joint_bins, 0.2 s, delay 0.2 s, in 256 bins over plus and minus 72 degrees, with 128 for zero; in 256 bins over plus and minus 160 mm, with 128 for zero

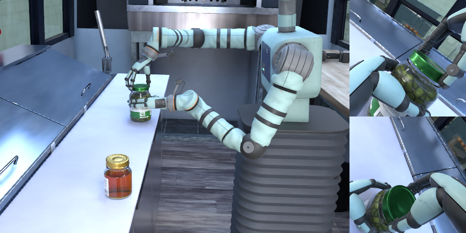R joints 89 30 -64 79 88 -77 54, 571 48 1050, 0 0 -100, 79 61 0, 64, tips 12 2 105, 18 79 107, 4 78 105. L joints 22 7 -27 106 -19 -52 141, 570 48 994, 72 -68 -14, -68 -73 0, 80, tips 12 5 105, 17 -90 104, 3 -85 106. Torso joints 272. Camera 377 1508 1434, 4 -94 -33, -100 -5 2

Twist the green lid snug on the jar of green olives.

133 125 123 127 130 113 161 155 128 128 128 128 128 128 128 128 128 128 128 128 128 128 128 128 207 128 128 128 128 128 128 128 128 128 128
